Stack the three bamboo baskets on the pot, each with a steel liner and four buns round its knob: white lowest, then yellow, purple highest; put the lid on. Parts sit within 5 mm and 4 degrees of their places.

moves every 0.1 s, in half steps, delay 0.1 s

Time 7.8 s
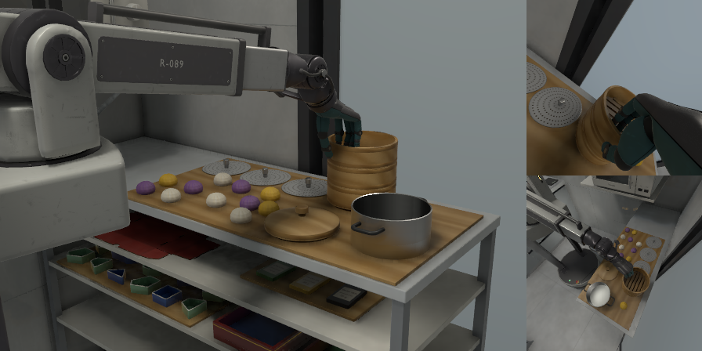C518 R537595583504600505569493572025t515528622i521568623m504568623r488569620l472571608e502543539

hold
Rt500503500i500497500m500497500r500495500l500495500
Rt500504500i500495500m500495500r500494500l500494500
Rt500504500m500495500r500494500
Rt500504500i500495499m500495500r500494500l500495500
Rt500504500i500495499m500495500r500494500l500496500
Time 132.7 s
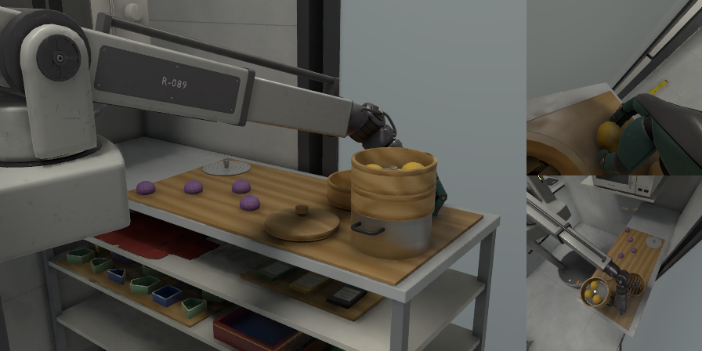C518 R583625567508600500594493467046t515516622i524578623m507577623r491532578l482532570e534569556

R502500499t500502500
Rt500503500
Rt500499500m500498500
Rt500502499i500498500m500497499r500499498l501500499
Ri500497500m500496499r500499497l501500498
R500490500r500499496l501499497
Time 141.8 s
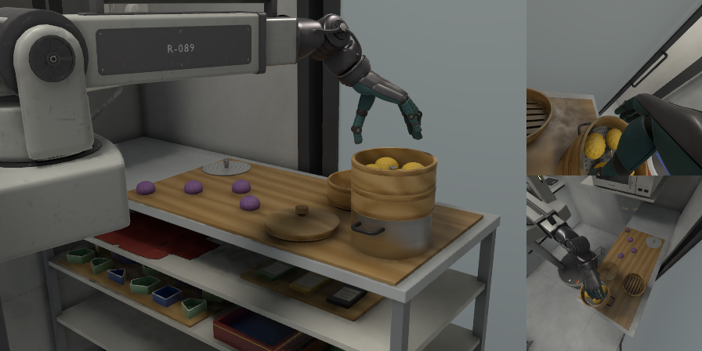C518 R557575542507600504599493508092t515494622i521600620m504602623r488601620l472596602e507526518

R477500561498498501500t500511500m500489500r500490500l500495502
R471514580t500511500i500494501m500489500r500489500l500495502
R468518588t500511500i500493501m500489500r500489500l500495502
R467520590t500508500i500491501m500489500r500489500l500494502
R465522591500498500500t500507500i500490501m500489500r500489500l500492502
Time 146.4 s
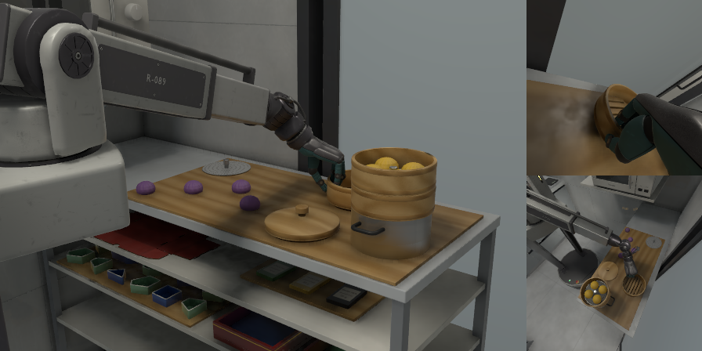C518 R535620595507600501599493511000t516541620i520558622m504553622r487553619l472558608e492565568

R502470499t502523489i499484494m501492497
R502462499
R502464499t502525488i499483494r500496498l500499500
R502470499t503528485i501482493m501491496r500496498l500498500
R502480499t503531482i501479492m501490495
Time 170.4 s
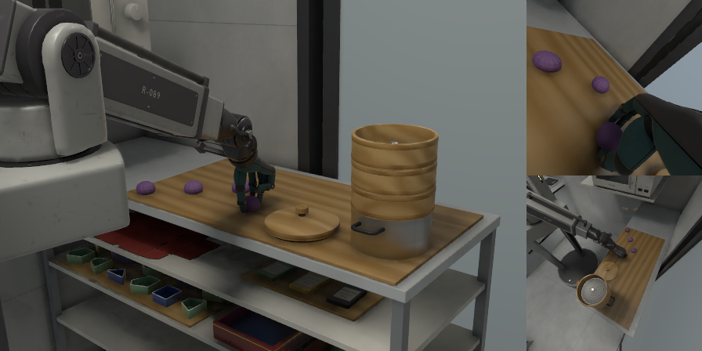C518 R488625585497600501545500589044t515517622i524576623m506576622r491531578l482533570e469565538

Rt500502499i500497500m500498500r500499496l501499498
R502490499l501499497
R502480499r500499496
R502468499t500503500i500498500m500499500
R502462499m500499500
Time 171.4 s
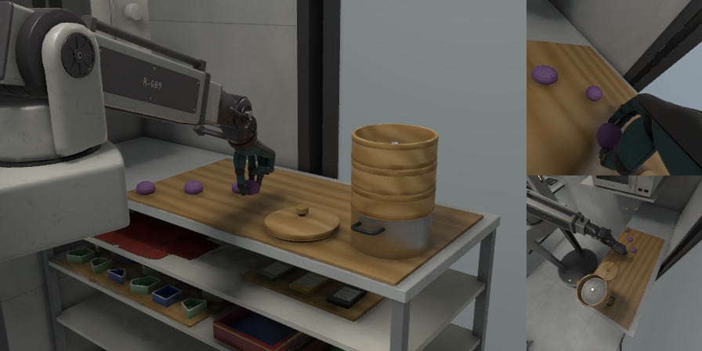C518 R488615585497600501545500589039t515519622i524573623m506573623r492530574l482531566e469557537

hold
hold
Rl501500502
Rr500501500
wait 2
R513486490500498500500
R527470477500496500500r499500500
R540456466501494502500
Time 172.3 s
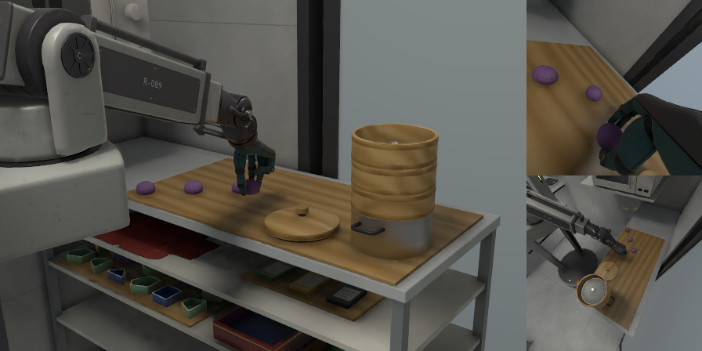C518 R489614584498600501544500590039t515518622i524573623m506573623r492531576l482532569e470556537

R549446458500492500500
R555436453500490500500
R558432449500490500500
R560432448500490500500
R560432448500488500500
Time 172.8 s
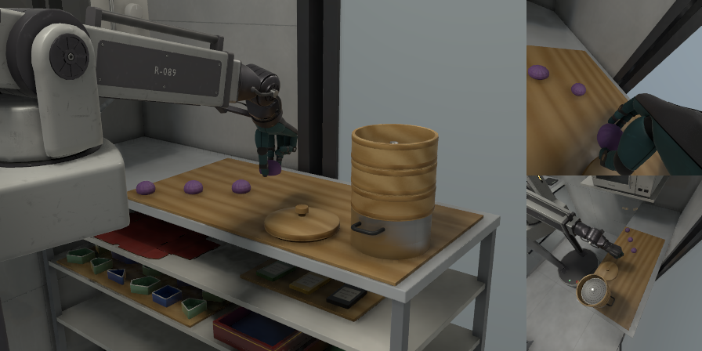C518 R502598573497600501537500593039t515518622i524573623m506573623r491531577l482531569e481543526

R560432448500486500500
R562432447498486501500
R561432450498486501500
R561432450500486500500
R560432448500486500500
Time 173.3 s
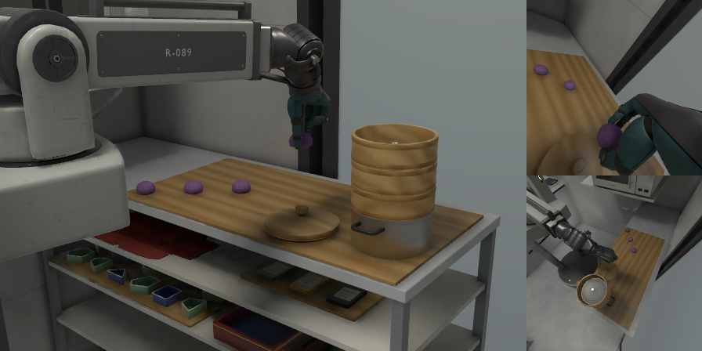C518 R518579558497600501525500597039t515518622i524573623m506573623r491531577l482531569e497528514

R560432448500486500500
R560432448498488501500
R560432448498488501500
R560432448500488500500
R562438447500488500500
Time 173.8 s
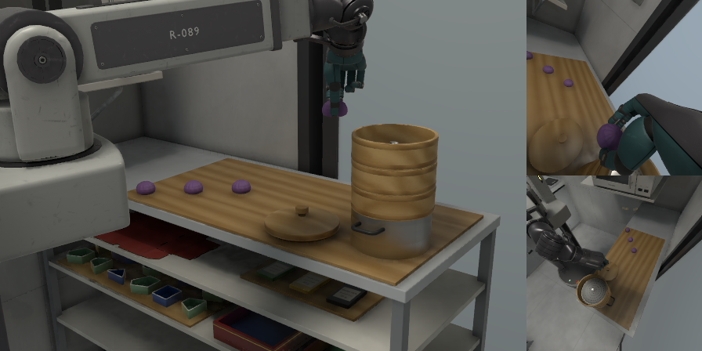C518 R533560544497600501513500599039t515518622i524573623m506573623r491531577l482531569e514512504

R563466447498488501500
R561500450498488501500
R540536468500490500500
R519562485499494498500
R505560496497496499500
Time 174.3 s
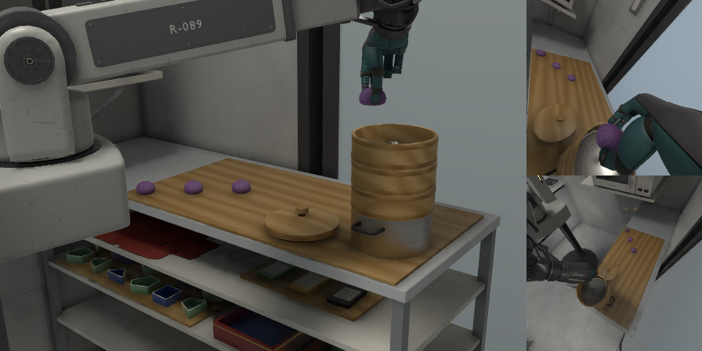C518 R548555531497600501501499600039t515518622i524573623m506573623r491531577l482531569e530508494

R502540499
R501520502
R501506502500500500500
hold
R502500499
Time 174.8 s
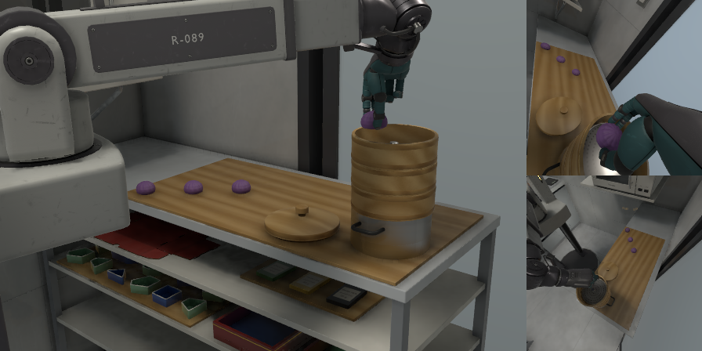C518 R549565531497600500499500600039t515518622i524573623m506573623r491531577l482531569e531516494

R502504499
R500518500
R500534500
R501546502
R501552502l500501501
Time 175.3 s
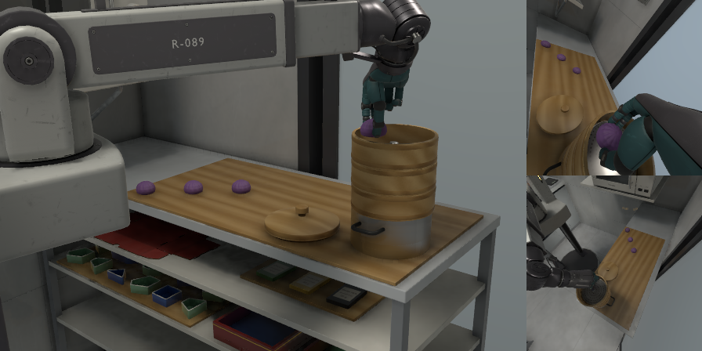C518 R548570530497600500499500600039t515518622i524573623m506573623r491531577l482531569e531519494

R500544500t500501500i500501500m500501500
R502532499t500498500i500504500m500505500r500500501
R502516499t500497500i500506500m500507500l501501502
Rt500497500i499506500
hold
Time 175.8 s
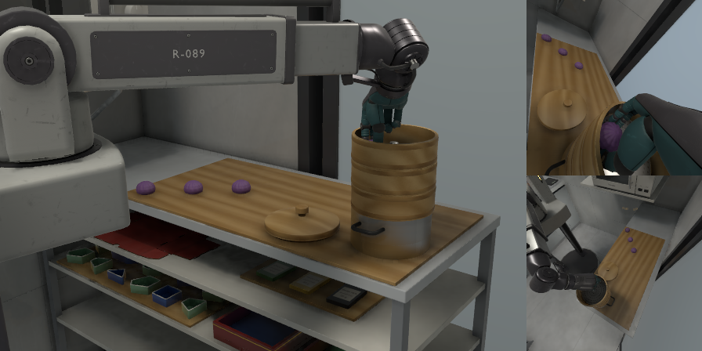C518 R548579530497600500499500600047t515516622i524578623m506578623r491531578l482532570e531527494

Ri500501500
hold
R503496501
R503476501
R503454501t500497500i500503500m500503500
R501432502t500496500i500504500m500504500
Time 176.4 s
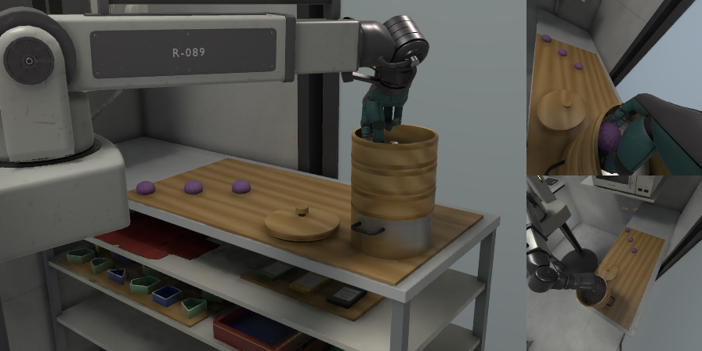C518 R549576531497600500499500600050t515515622i524580623m506580623r491531579l482532570e531525494

R495420509499502498500
R478426530500506496500
R461446549500506496500
R449488565500506496500
R444528574500508496500
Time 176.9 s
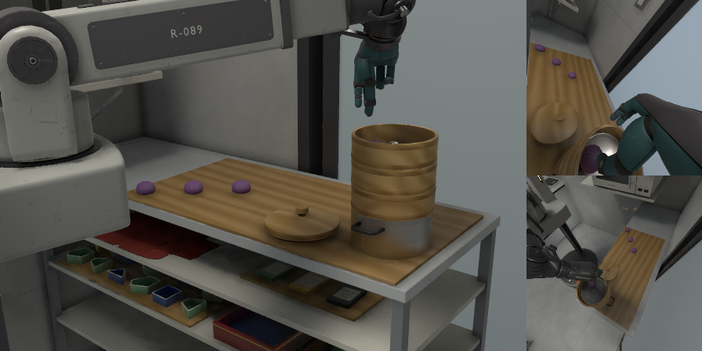C518 R544558536500600500503500600058t515511622i524584623m506584623r491531579l482532570e525510499

R442544575500510496500
R443548572499510494500
R443550572499508494500
R443552572499510494500
R445550572499510494500
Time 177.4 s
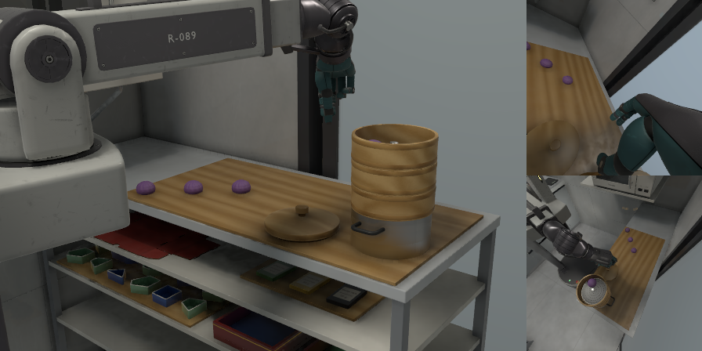C518 R528569557505600498511502599058t515511622i524584623m506584623r491531579l482532570e507519515

R442548571501510493500
R442550571501510493500
R443550572499510494500
R445548572499510494500
R445550572499510494500
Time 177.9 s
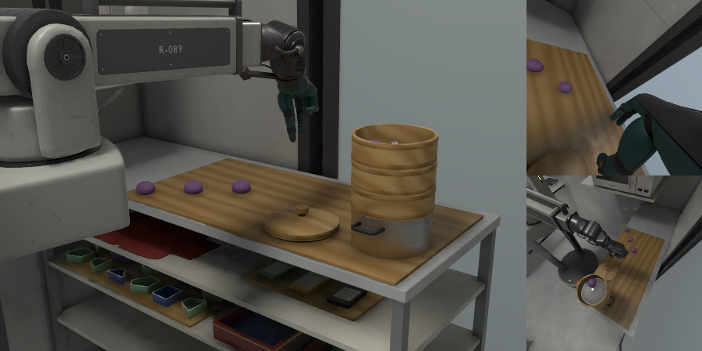C518 R512582577511599496521502598058t515511622i524584623m506584623r491531579l482532570e489530532

R445550572499508494500
R443548572501508493500
R444548570502508495500
R444548570500508496500
R445548572500508496500
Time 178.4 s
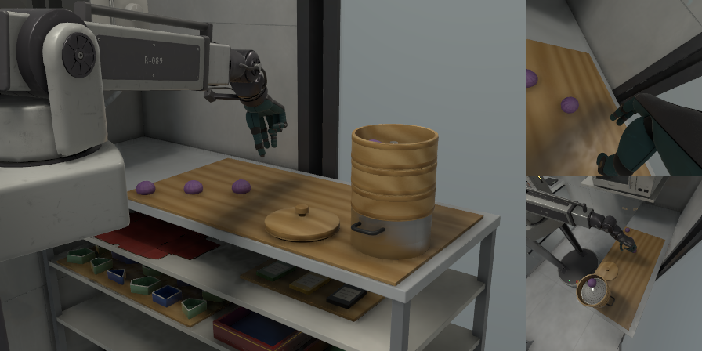C518 R497596596517598494529501596058t515511622i524584623m506584623r491531579l482532570e472541550

R446548569500506496500
R452544559501504497500
R463540548499504498500
R480536529500502500500
R494530511
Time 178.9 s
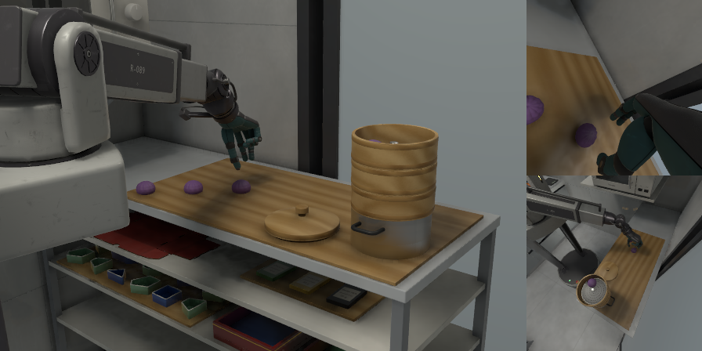C518 R483609614521598492535500594058t515511622i524584623m506584623r491531579l482532570e459553568

R500516500
hold
R502498499
hold
hold
R504514498
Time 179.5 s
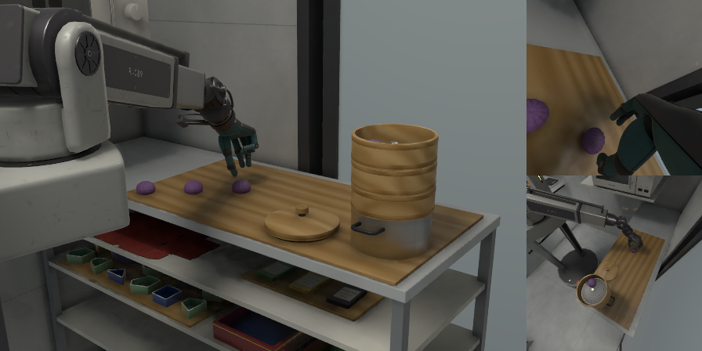C518 R482613615520598492535500594058t515511622i524584623m506584623r491531579l482532570e458556569

R503530497
R503542497
R504548498t500502500m500498500
R504540498t500505500i500497500m500495500
R502528499i500494500
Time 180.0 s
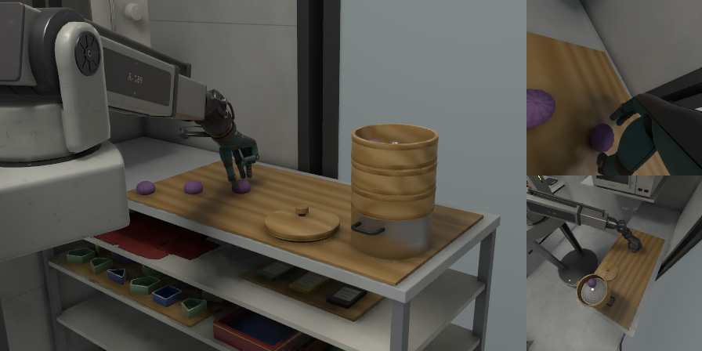C518 R482621615520598492535500594057t515511622i524584623m506583623r491531579l482532570e459563569

Ri500492500m500495500
Rt500502500i500498500m500496500
Ri500498500
R502500499t500502500i500498500
Rt500502500
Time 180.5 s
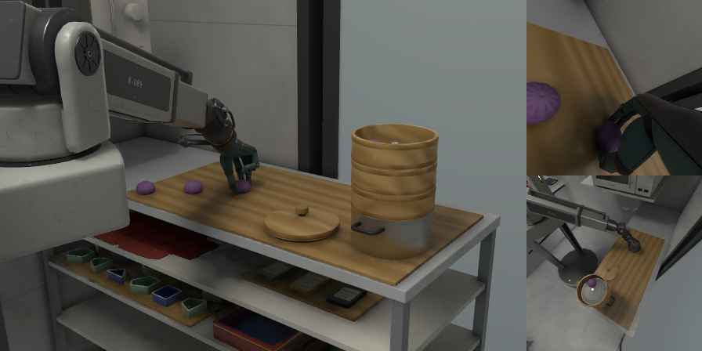C518 R482625615520598492535500594046t515516622i524578623m506577623r491531579l482532570e459566569

Rt500499500i500496500m500499500
Rt500502500i500496500m500497500r500499497l501500499
Ri499496500r500499496l501499498
R502490499t500504499i499496499m500497499l501499497
R502478499r500499496
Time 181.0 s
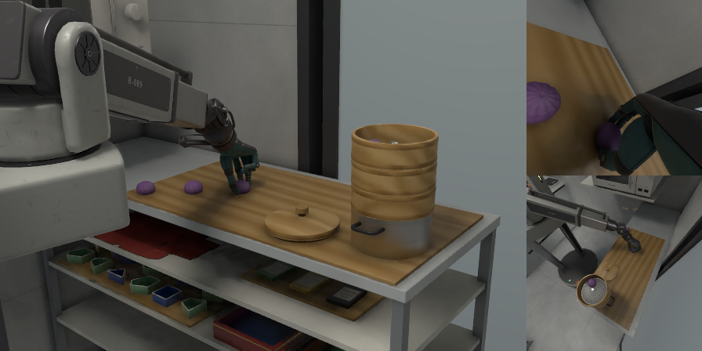C518 R482625615520598492535500594040t515518622i524573623m506574623r491531577l482532569e459566569

R502468499m500498500r500500498
R503462501t500501500
R503466501l501501501
R502474499r500500501
R502484499t500501500l500501502
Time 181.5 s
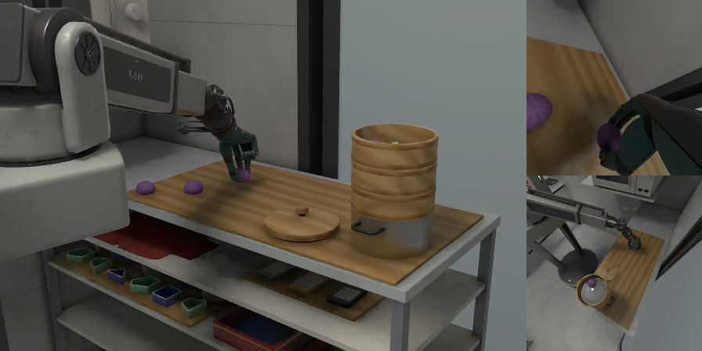C518 R482616615520598492535500594038t515518622i523571622m506572623r491531575l482532567e459560569

hold
Rt500501500
hold
hold
R502478499500502500500
R504456498500506500500
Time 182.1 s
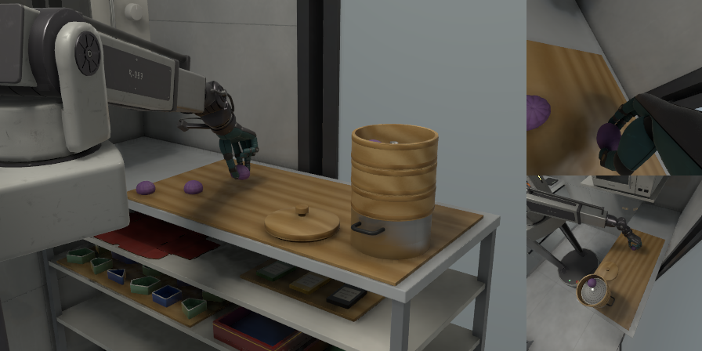C518 R482614615520598492535500594038t515518622i523571622m506572623r491531576l482532568e459558569

R505432496500510500500
R507416492500512500500l501500501
R519410478500514500500
R533412463500518500500
R548428447500520500500t500501500
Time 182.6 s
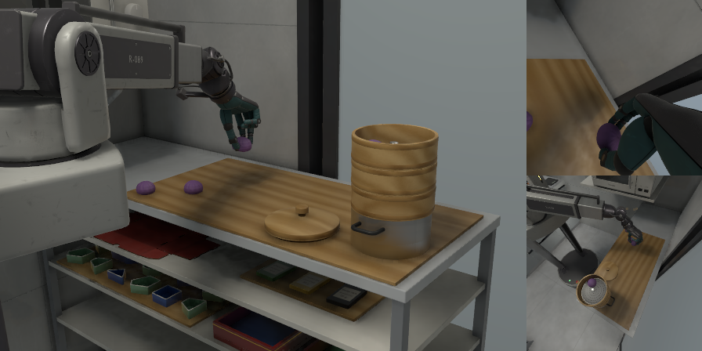C518 R485594611519598490545500589038t515518622i523571622m506572623r491531577l482532569e458542567

R558444436500520500500
R563456427500520500500
R566464423500522500500
R568468423497524499500
R568468423497524499500
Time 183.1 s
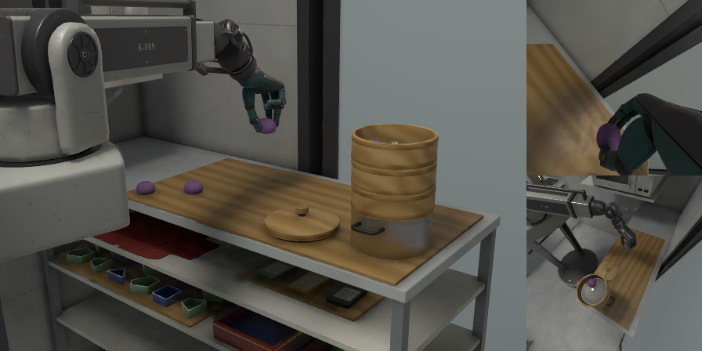C518 R501580592517598487562500579039t515518622i523571622m506572623r491531577l482532569e467529553

R568468423499524498500
R568468423500524500500
R566468423498524501500
R567466425497524499500
R569468424499524498500
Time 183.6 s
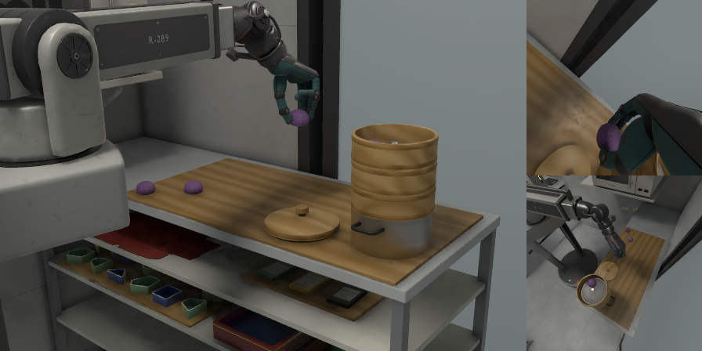C518 R518571571513598483578500563039t515518622i523571622m506572623r491531577l482532569e477522540

R568468423499524498500
R568468423497524499500
R568466423498524501500
R568466423500524500500
R568468423499522498500
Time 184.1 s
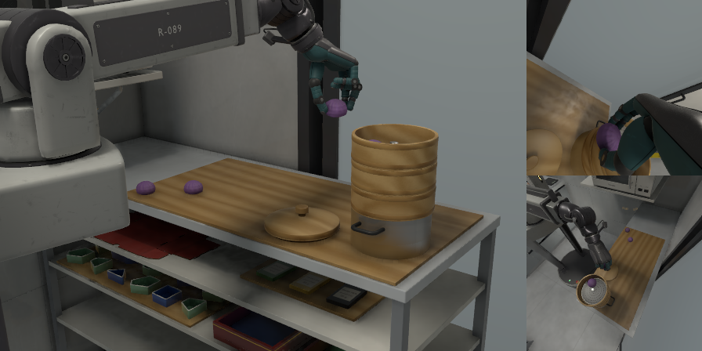C518 R536562550509598481590500543039t515518622i523571622m506572623r491531577l482532569e490514527

R568468423497522499500
R569468424497520499500
R569476424499518498500
R565490426499518498500
R550520442497516499500
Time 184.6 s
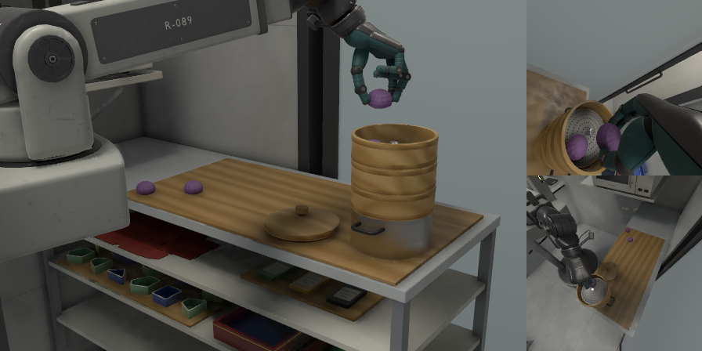C518 R553554528505598480597500525039t515518622i523571622m506572623r491531577l482532569e504508515

R533548463498512501500
R518554483500508500500
R506540495
R501522502499502498500
hold
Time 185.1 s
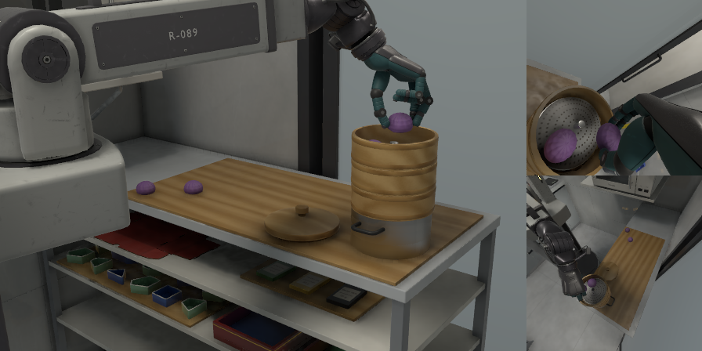C518 R559564521504598479599500517039t515518622i523571622m506572623r491531577l482532569e510515510

hold
R502500499
R502502499
R504518498
R505534497
R504546498
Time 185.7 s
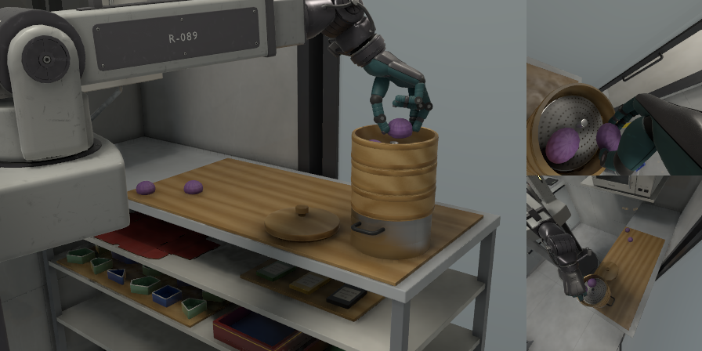C518 R560567521504598479599500517039t515518622i523571622m506572623r491531577l482532569e510517510

R502552499m500501500
R500544500t500501500i501502501m500502500r500501500l500500501
R502532499t500499500i501506501m500505500r500501501l500500502
R502516499t500498500i500508500m500507500l500501502
Rt500497500i500507500
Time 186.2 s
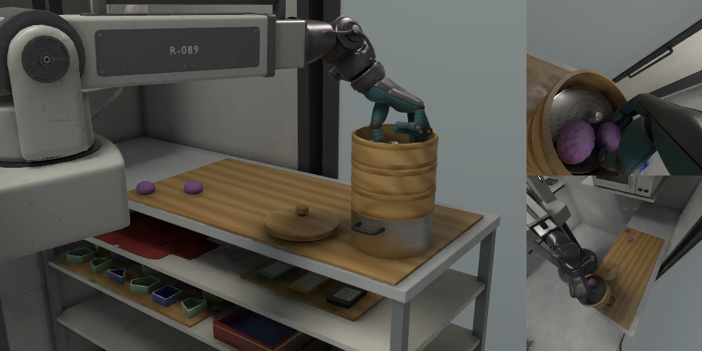C518 R560578521504598478599500517043t515517622i524575623m506576623r491532577l482532570e510527510

Ri500504500
Rt500499500
hold
R501496502
R501478506
R500454509t500497500i500503500m500503500
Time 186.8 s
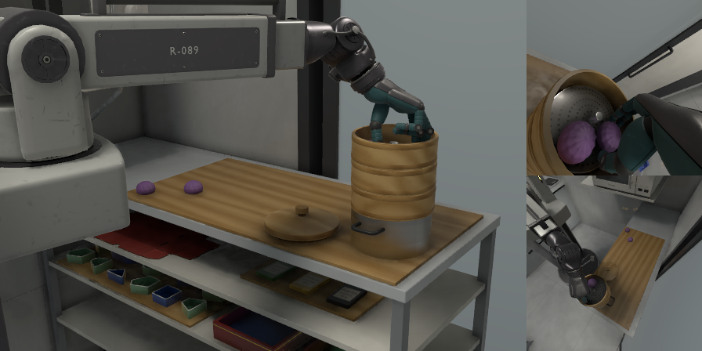C518 R560578521504598479599500517050t515515622i524580623m506580623r491532578l482532570e510527510

R499432512500496500500t500496500m500504500
R492420517500492500500i500503500
R477420531500488500500
R460438547497484499500
R446476565497480499500
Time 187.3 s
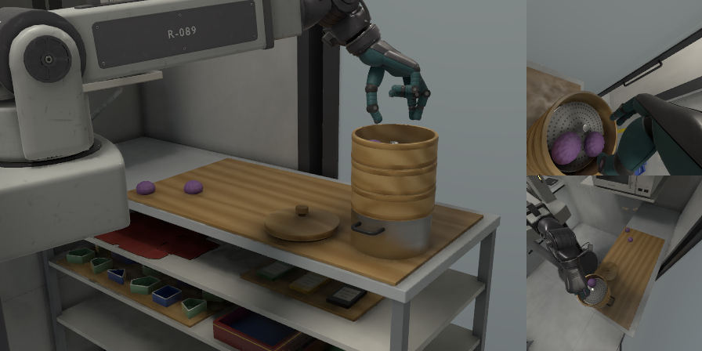C518 R557560526505598479598499522057t515511622i524584623m506584623r491532578l482532570e508512513

R437510573498480501500
R435530574500478500500
R436536576499476498500
R437538573499474498500
R437536573500474500500
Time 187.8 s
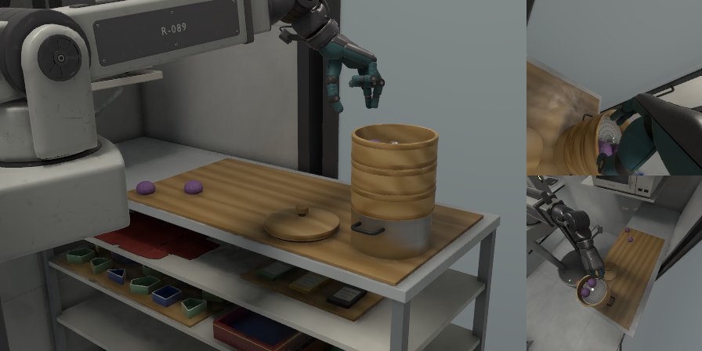C518 R540561545511597478591498541058t515511622i524584623m506584623r491532578l482532570e493514524

R434536572500474500500
R433536570500474500500
R432538569500472500500
R432538567500472500500
R429538566499472498500
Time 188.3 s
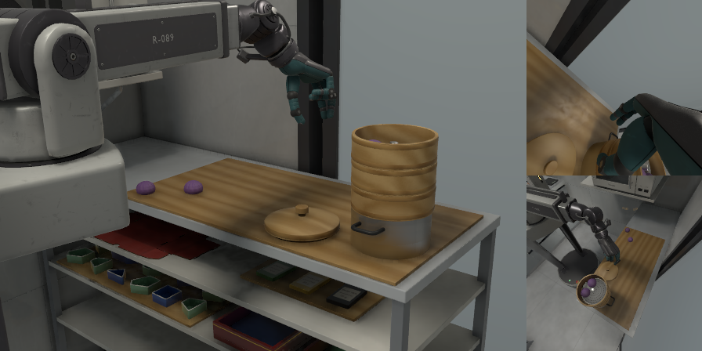C518 R522571565518596480578498563058t515511622i524584623m506584623r491532578l482532570e479522534

R426538565497472499500
R426538563498472501500
R427536562500472500500
R426538558500472500500
R423536558500472500500
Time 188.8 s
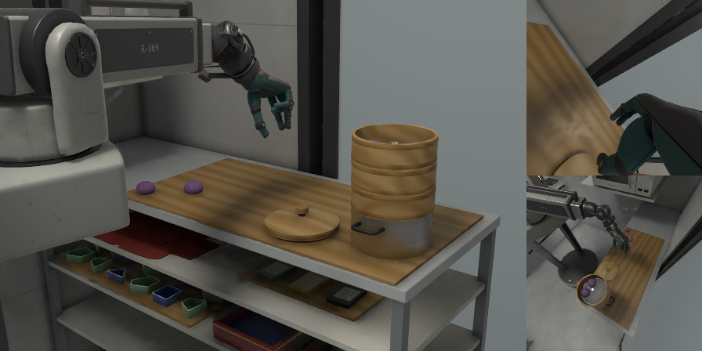C518 R501581583525595484559498581058t515511622i524584623m506584623r491532578l482532570e465530544

R422536556500472500500
R422538556500474500500
R421538554498476501500
R419536553498478501500
R418538551500478500500
